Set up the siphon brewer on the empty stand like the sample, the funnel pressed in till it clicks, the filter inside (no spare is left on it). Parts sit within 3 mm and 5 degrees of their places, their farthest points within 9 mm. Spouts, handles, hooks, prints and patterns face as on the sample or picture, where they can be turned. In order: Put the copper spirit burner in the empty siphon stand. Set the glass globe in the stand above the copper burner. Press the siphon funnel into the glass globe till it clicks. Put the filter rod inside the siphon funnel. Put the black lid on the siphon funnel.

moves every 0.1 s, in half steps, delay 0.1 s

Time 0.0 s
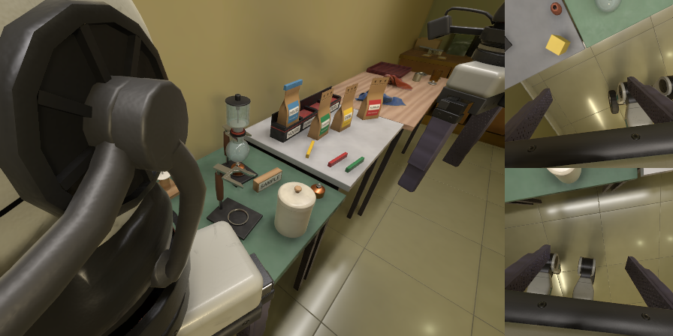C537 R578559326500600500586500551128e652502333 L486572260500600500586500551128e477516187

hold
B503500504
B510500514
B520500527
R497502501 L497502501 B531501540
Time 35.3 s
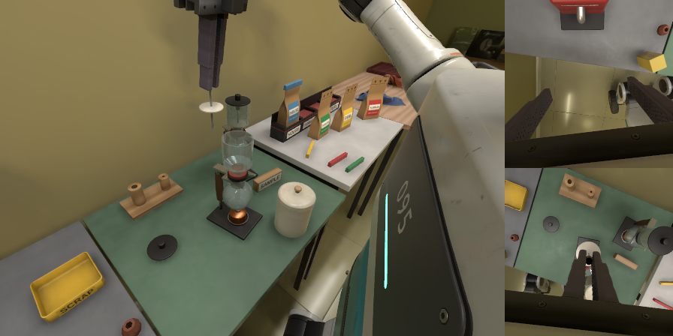C537 R482537364485599508548500588010e555498389 L439572226500600500542500591128e473516161

R552500477498494499500
R529512485
R512510493
hold
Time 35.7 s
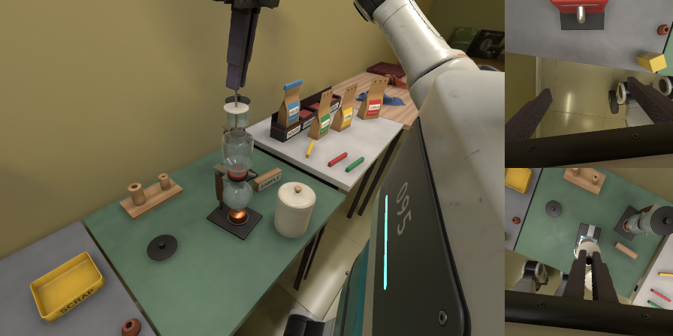C537 R494536358485599507544500590010e562499391 L439572226500600500542500591128e473517161

hold
hold
R500512500
R500526500
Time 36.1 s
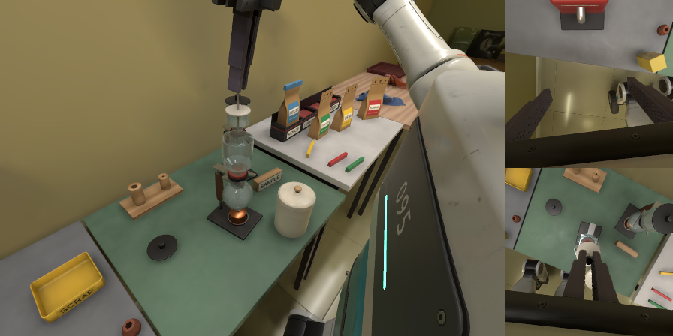C537 R494537358486599506544501590010e562499391 L438572226500600500542500591128e473516161

R500546500
R498564499
R498572499
R500574500e508524513
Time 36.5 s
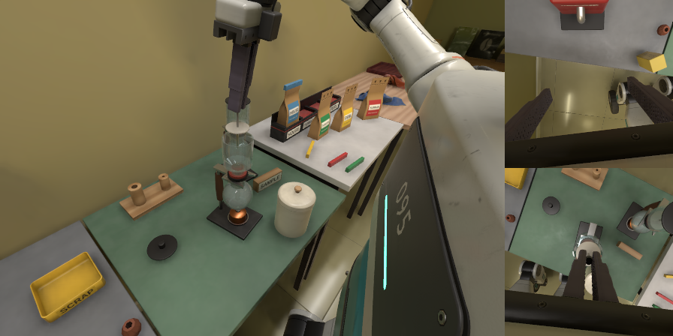C537 R494548358486599507544500590010e563503393 L438572226500600500542500591128e473516161

R500574500
R500572500
R500560500
R500544500
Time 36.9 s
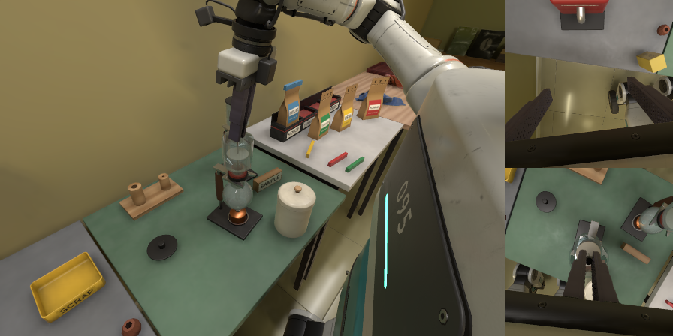C537 R494564358486599507544500590010e564509396 L438572226500600500542500591128e473516161

R500528500
R500518500
hold
R500502500
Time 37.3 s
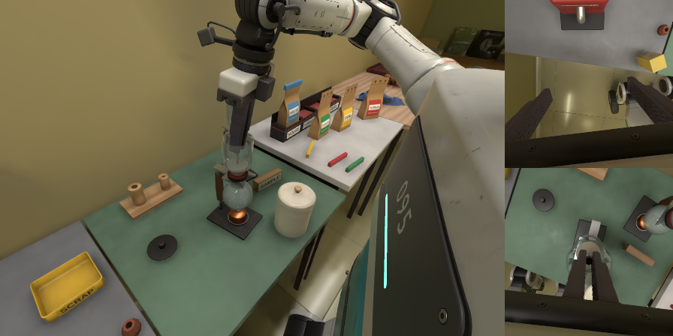C537 R494570358486599506544500590010e564512397 L438572226500600500542500591128e473516161

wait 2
R500500500500498500510
hold
R500500500500500500500
hold
